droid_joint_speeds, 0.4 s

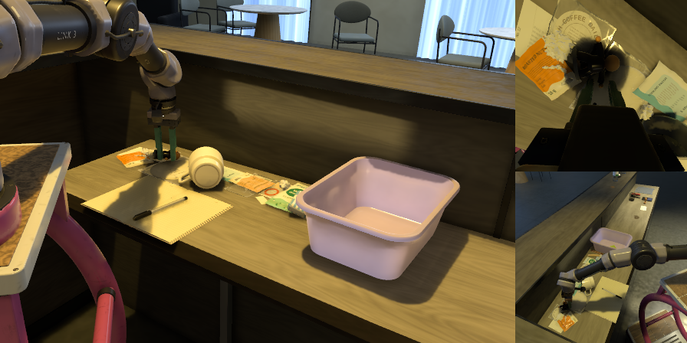R joints -67 87 10 33 -30 65 -15, 503 668 27, 2 8 -100, 94 -33 0, 26. Camera 461 -627 539, 21 89 -40, 98 -21 4

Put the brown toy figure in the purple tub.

[0.00, 0.05, 0.00, -0.07, 0.00, 0.03, -0.02, 1.00]
